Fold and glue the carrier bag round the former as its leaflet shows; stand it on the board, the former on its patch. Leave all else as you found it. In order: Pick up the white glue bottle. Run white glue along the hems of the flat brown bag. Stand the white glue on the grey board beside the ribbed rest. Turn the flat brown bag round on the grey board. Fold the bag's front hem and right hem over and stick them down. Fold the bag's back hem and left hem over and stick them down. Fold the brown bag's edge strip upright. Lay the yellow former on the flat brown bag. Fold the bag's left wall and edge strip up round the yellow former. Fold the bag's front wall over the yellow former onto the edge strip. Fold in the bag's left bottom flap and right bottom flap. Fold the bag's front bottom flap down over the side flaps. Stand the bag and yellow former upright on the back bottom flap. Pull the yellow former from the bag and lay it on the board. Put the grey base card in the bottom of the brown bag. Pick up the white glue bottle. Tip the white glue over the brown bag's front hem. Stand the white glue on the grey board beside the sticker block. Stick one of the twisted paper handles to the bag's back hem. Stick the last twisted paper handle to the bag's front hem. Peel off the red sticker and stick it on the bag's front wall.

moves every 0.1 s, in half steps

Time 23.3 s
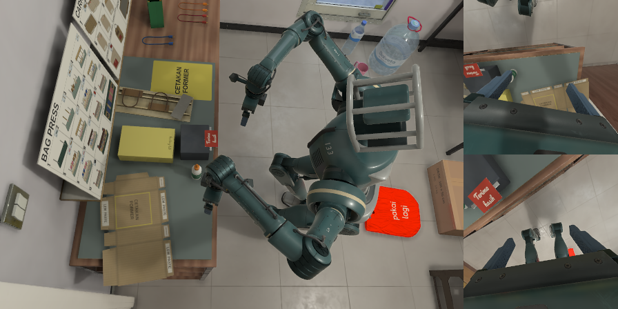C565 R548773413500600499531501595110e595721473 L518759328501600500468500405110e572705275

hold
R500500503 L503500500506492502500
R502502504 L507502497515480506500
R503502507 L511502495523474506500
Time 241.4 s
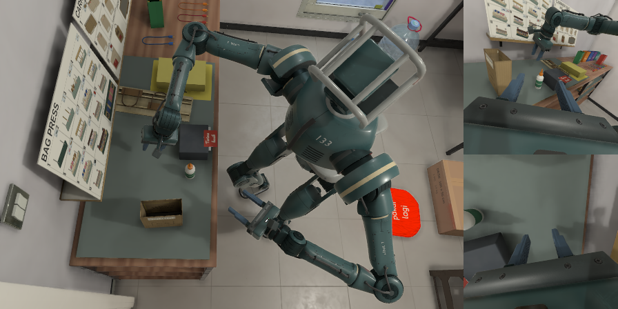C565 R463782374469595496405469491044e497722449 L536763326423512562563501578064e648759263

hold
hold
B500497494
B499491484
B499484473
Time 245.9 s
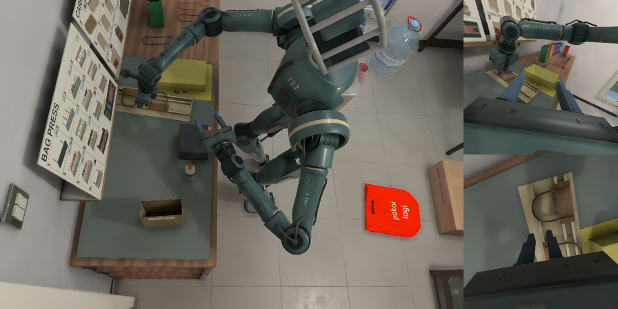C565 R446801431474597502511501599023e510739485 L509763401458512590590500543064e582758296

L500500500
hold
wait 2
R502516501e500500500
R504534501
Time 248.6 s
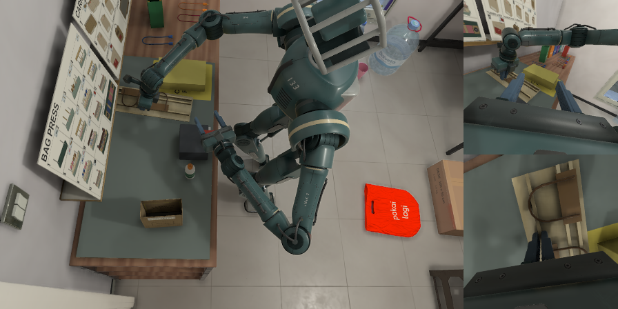C565 R447810431474596502510501599006e511742485 L509763401458513590590500543064e582758295

R518500498
R535500495
R541500494
R536500494500502500500
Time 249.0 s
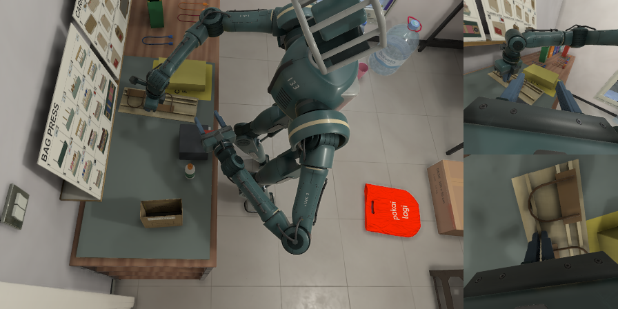C565 R453809430474596502510501599006e512742488 L509763401458513590590500543064e582758295

R522500496
R508500499
hold
hold
R500500500500500500511
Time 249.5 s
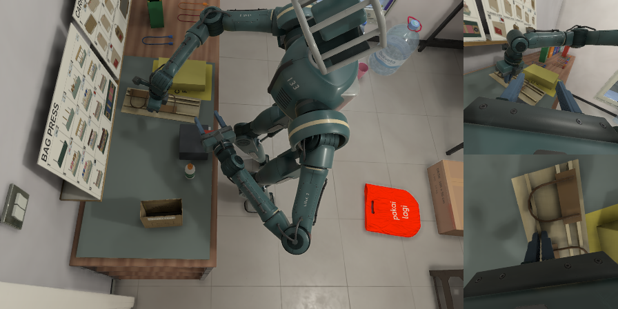C565 R455809430474596502511501599006e512743490 L509763401458513590590500543064e582758295

hold
hold
hold
R500500500500500500508
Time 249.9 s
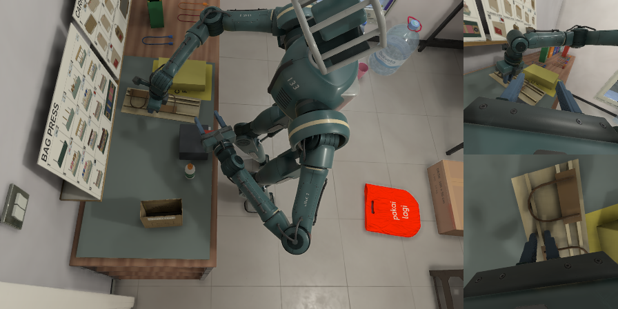C565 R455809430474596502511501599017e512743490 L509763401458513590590500543064e582758295

hold
hold
hold
R500492500
R500476500
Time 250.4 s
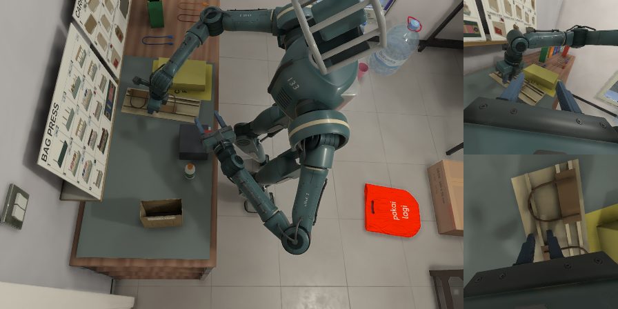C565 R455809430474596502511501599025e512743490 L509763401458513590590500543064e582758295

R500462500
R500458500
R499468502e497478505
R500484500
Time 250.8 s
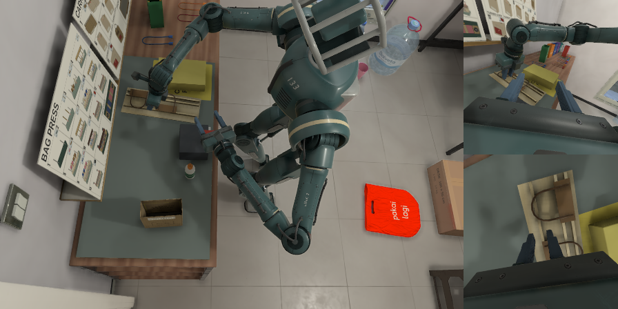C565 R455801430473596502511501599025e511739491 L509763401458513590590500543064e582758295

hold
hold
hold
R507498505503484495500 L498496510498500503500
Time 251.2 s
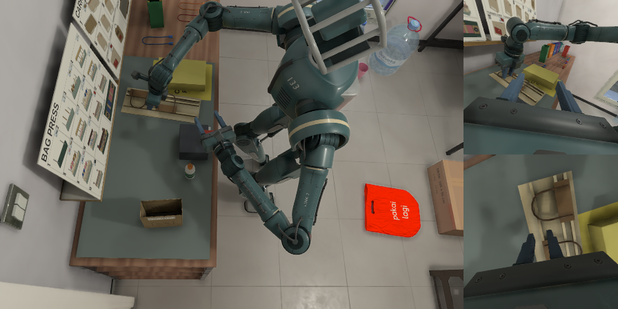C565 R455801430474596502510501600025e511738491 L509763401458513590590501543064e582758295

R513496509504470491500 L495494521495500507500e467482499
R514494512504462491500 L493494527494500508500e461482500
R512496514504460491510 L493494524493500507500
R509498516506460492500 L497494522494500505500
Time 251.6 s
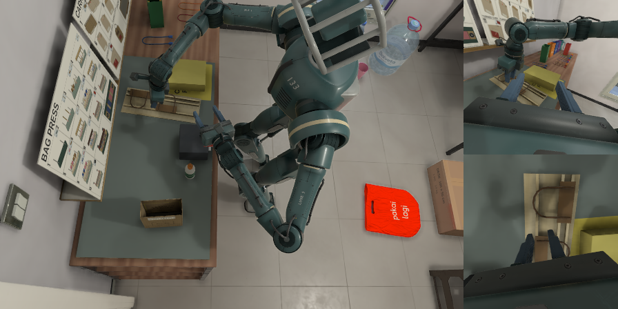C565 R458800433480598499482498598033e512737494 L508762406457514589590507542064e575755296

R507500517506462492514 L496496517497500505500
R506500519505462493500 L495498514498500503500
R503500519503462492511 L495498511498500503500
R501502520505460493500 L497498508496500502500
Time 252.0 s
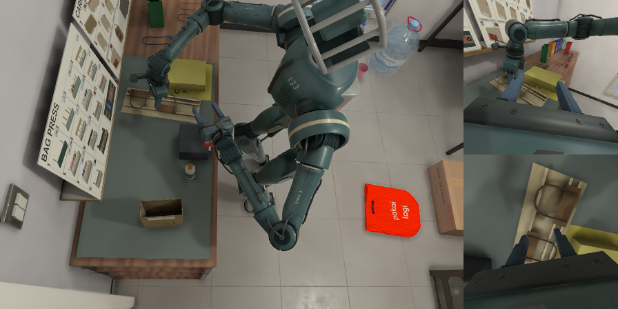C565 R458800436485599497456496590054e512737497 L507761409457515589590511542064e572757298

R500504522505460493513 L498498506
R500504522505460493500
R498504520505462493511 L502500501
R493504520503462495500e501492506 L502502497
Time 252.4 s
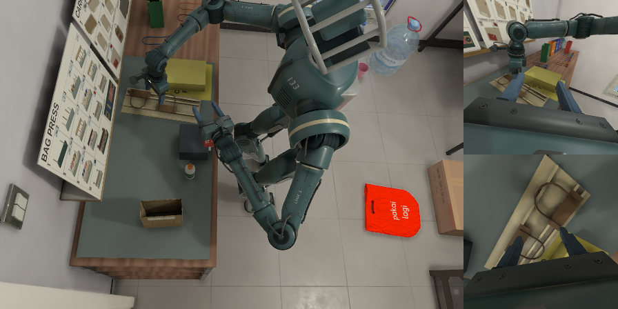C565 R458801441491599497432496573074e513737499 L507761410457516589590511542064e572758298

R492504519503460495511 L502502494503500500500
R492504519503460495500 L501502491
R491506516503460495500 L502502490502500497500
R490506515503462495500 L505504486503500495500
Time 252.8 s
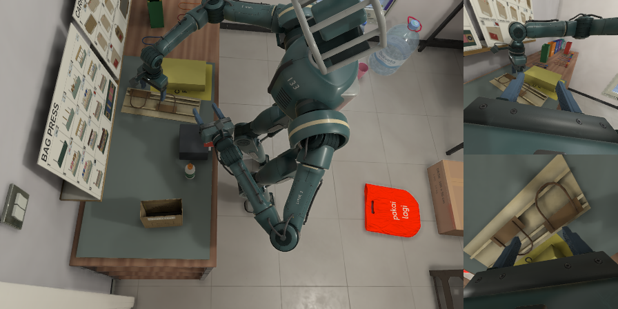C565 R456802445495600497414497551084e513736499 L508762408457515589590509542064e573756297

R488506514503460495500 L504504483503500495500
R488506511503460495500 L504504481503500495500
R486508510503460495500 L505506479505500493500
R485508507503460495500 L504506476507500493500
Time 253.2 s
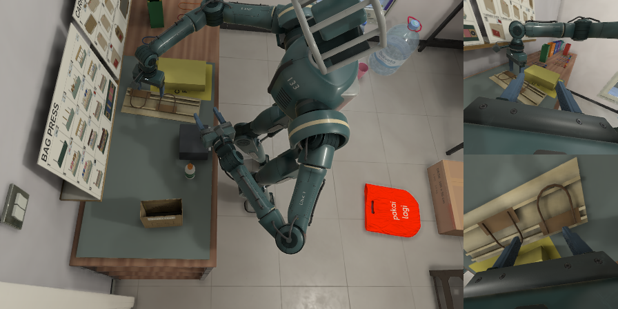C565 R453803447499600498403500524084e512737496 L509763404457514589590504543064e577754295

R485508504504464498500 L507506476507500493500e531504495
R490504503503476500500 L504502483e519500497
L502500494
hold
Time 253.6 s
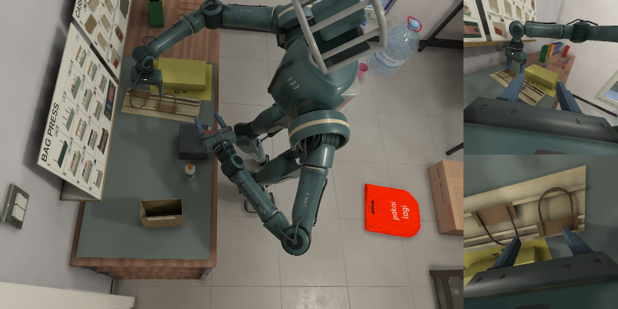C565 R452804447500600499400500510084e511737493 L509763401458512590590501543064e581754294

hold
R481502499
R463504501
R454506500
